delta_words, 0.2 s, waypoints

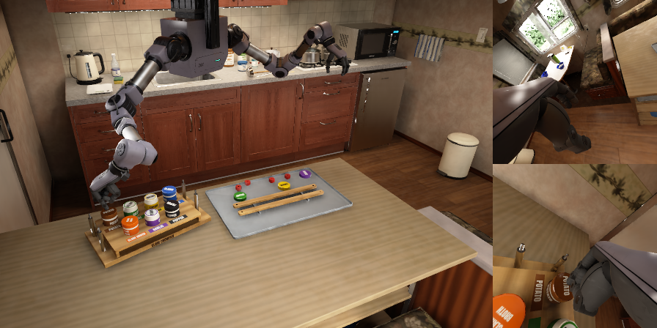R -476 716 1007, 0 100 0, -99 0 -16, 0, tips 21 44 80, 20 47 124, 5 44 74, -11 40 66, -27 37 60. L 466 459 1849, 0 100 0, -82 0 58, 66, tips 15 -6 125, 24 -88 125, 5 -87 126, -11 -40 66, -27 -38 59. Base. Camera 1673, 0 48 88, 100 -1 0

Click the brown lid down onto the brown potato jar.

R down 11 tipaway 0 open 1t500500499i500501500m500500501r500500500l500500501 L right 0t500500500i500499500m500500499r500500499l500500500
